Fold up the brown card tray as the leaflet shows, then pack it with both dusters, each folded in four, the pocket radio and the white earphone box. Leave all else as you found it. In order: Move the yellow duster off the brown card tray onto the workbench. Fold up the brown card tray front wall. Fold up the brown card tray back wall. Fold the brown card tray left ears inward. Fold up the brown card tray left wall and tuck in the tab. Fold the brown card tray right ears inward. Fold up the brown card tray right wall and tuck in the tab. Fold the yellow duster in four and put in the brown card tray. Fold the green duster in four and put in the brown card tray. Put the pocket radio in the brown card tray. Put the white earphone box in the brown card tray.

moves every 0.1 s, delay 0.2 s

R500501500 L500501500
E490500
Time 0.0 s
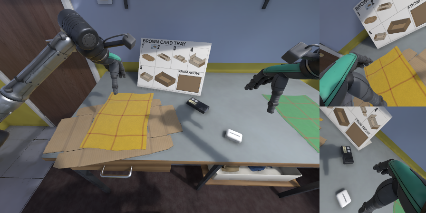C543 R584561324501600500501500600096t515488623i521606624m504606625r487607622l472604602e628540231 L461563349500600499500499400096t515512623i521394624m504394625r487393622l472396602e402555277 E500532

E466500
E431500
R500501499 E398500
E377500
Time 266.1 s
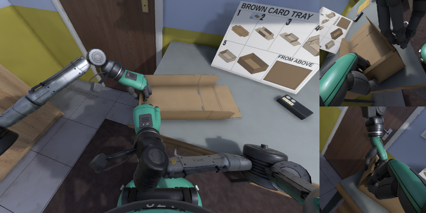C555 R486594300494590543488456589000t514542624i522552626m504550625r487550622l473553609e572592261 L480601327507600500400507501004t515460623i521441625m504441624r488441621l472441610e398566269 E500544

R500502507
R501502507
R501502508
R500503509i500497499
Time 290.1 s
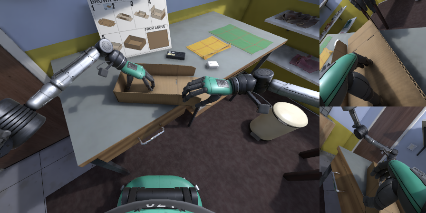C555 R533591315442581501419442502054t515512624i521581625m504582625r487582621l473585609e622545250 L476607348503600500400503503096t515513623i521398625m504395625r487393621l472396602e411564280 E500544

hold
Lm499498501
R500501502 Lt500497501
hold
Lm499497500
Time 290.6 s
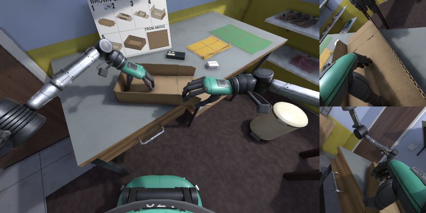C555 R533591315442581501419442502054t515512624i521581625m504582625r487582621l473585609e622545250 L476607348504600500400504503096t515513623i521394624m504394625r487393621l472396602e411564280 E500544

R500502501 Lt500497501
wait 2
R500501503 Lt500497501
R500501505
R500502508
R499502511e496508505 Lt500497501
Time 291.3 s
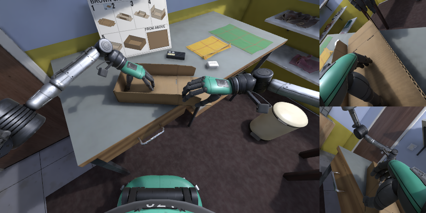C555 R533591316442581501419442502054t515512624i521581625m504582625r487582621l473585609e622545251 L476607348504600500400504503096t515513623i521394624m504394626r487393621l472396602e411564280 E500544

R499502515e494511507
R499502517e493512508 Lm499497500
R499501519e492511510
R499502520e491512511 Lt500496501m499497499
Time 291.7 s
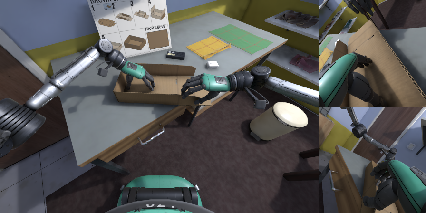C555 R533592321442581501419442502054t515512624i521581625m504582625r487582621l473585609e620549254 L476607348503600500400503503096t515513623i521394624m504394626r487393621l472396602e411564280 E500544

R498501522
R496501522
R493500522e487510514 Lm499497500
R491501520
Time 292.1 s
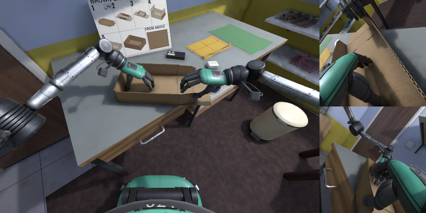C555 R532591329442581501419442502055t516512624i521581625m504582625r487582621l473585609e615553260 L476607348503600500400503503096t515513623i521394624m504393625r487393621l472396602e411564280 E500544

R488501518
R486500517t499500501 Lm499499501
R484501515t498500501
R483501513
